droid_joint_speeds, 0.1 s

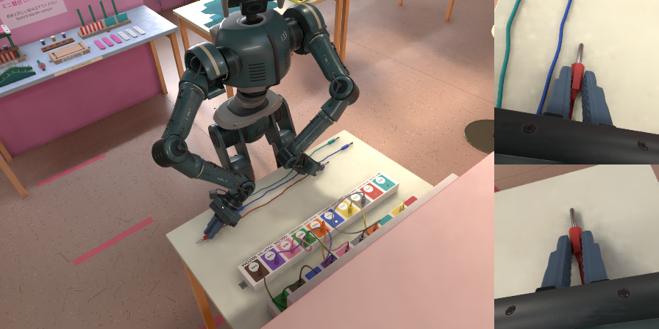R joints 69 52 -128 106 40 -96 -11, 304 -436 15, 1 -79 -62, -100 0 0, 13. L joints 71 -12 -130 78 84 -100 9, 304 73 15, 1 75 -66, 100 -1 0, 13. Torso joints 435. Base. Camera 1120 -735 1119, -63 37 -68, 58 81 -9

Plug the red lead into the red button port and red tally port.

[0.09, 0.08, 0.09, 0.11, 0.10, -0.05, 0.03, 1.00, 0.12, 0.08, 0.11, 0.18, 0.03, 0.01, 0.14, 1.00, 0.001, 0.000, 0.000, 0.00]
